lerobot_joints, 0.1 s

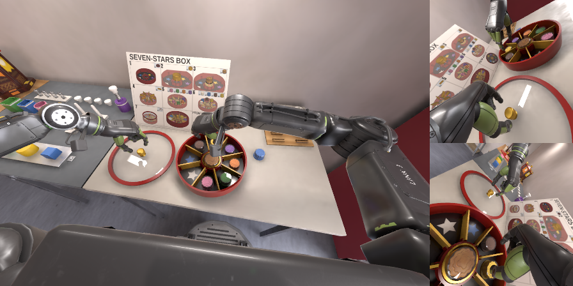R joints 78 19 -82 111 57 -65 15, 423 79 87, 24 -7 -97, 28 96 0, 32, tips 15 14 125, 15 80 125, 6 44 74, -9 40 66, -21 39 59. L joints 81 92 -91 117 106 -48 -33, 376 336 62, 0 -2 -100, -63 77 -1, 26, tips 15 -18 125, 15 -75 126, 6 -43 74, -10 -40 66, -21 -39 59. Torso joints 366. Base. Camera 95 12 506, 60 6 -80, 11 -99 0
{"right_j1.pos": 78.0, "right_j2.pos": 19.4, "right_j3.pos": -81.9, "right_j4.pos": 110.8, "right_j5.pos": 57.4, "right_j6.pos": -65.2, "right_j7.pos": 15.0, "right_grip.pos": 34, "right_thumb_x.pos": 14.9, "right_thumb_y.pos": 14.1, "right_thumb_z.pos": 124.7, "right_index_x.pos": 14.7, "right_index_y.pos": 79.6, "right_index_z.pos": 125.4, "right_middle_x.pos": 5.9, "right_middle_y.pos": 43.6, "right_middle_z.pos": 74.3, "right_ring_x.pos": -9.5, "right_ring_y.pos": 40.0, "right_ring_z.pos": 65.7, "right_little_x.pos": -21.3, "right_little_y.pos": 39.3, "right_little_z.pos": 59.4, "left_j1.pos": 81.3, "left_j2.pos": 91.6, "left_j3.pos": -90.7, "left_j4.pos": 117.4, "left_j5.pos": 106.2, "left_j6.pos": -48.4, "left_j7.pos": -33.4, "left_grip.pos": 27, "left_thumb_x.pos": 15.1, "left_thumb_y.pos": -18.4, "left_thumb_z.pos": 124.9, "left_index_x.pos": 15.0, "left_index_y.pos": -74.6, "left_index_z.pos": 125.8, "left_middle_x.pos": 6.5, "left_middle_y.pos": -43.2, "left_middle_z.pos": 74.1, "left_ring_x.pos": -10.1, "left_ring_y.pos": -40.2, "left_ring_z.pos": 65.9, "left_little_x.pos": -21.2, "left_little_y.pos": -39.2, "left_little_z.pos": 59.2, "t1.pos": 366.1, "forward.pos": 0.0, "left.pos": 0.0, "turn_left.pos": 0.0}

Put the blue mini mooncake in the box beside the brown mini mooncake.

{"right_j1.pos": 78.1, "right_j2.pos": 29.2, "right_j3.pos": -78.9, "right_j4.pos": 112.7, "right_j5.pos": 68.4, "right_j6.pos": -63.3, "right_j7.pos": 11.6, "right_grip.pos": 35, "right_thumb_x.pos": 15.0, "right_thumb_y.pos": 13.6, "right_thumb_z.pos": 124.7, "right_index_x.pos": 14.7, "right_index_y.pos": 79.9, "right_index_z.pos": 125.4, "right_middle_x.pos": 6.2, "right_middle_y.pos": 43.7, "right_middle_z.pos": 74.0, "right_ring_x.pos": -9.5, "right_ring_y.pos": 40.3, "right_ring_z.pos": 65.9, "right_little_x.pos": -20.8, "right_little_y.pos": 39.4, "right_little_z.pos": 59.9, "left_j1.pos": 81.4, "left_j2.pos": 91.6, "left_j3.pos": -90.6, "left_j4.pos": 117.4, "left_j5.pos": 106.3, "left_j6.pos": -48.6, "left_j7.pos": -33.4, "left_grip.pos": 26, "left_thumb_x.pos": 14.9, "left_thumb_y.pos": -18.1, "left_thumb_z.pos": 124.9, "left_index_x.pos": 15.0, "left_index_y.pos": -74.3, "left_index_z.pos": 125.6, "left_middle_x.pos": 6.4, "left_middle_y.pos": -43.3, "left_middle_z.pos": 73.9, "left_ring_x.pos": -10.2, "left_ring_y.pos": -40.5, "left_ring_z.pos": 65.4, "left_little_x.pos": -21.2, "left_little_y.pos": -39.6, "left_little_z.pos": 58.8, "t1.pos": 365.0, "forward.pos": -0.1, "left.pos": -0.1, "turn_left.pos": 0.0}
